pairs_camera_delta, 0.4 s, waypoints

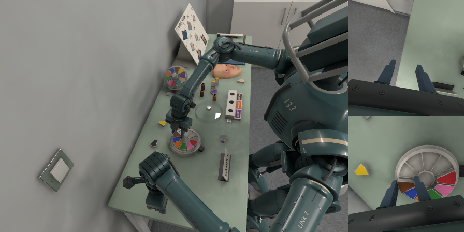R 19 80 983, -2 63 77, 85 41 -32, 37. L -27 265 647, 9 68 73, 26 -72 64, 47. Base. Camera 1620, -9 -68 -73

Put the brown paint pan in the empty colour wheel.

R: position x=+2 y=+3 z=+2 rotation rx=-1.6 ry=+2.1 rz=-1.2 grip=-6 | L: position x=+0 y=+0 z=+0 | base forward=+0 left=+0 turn_left=+0.0
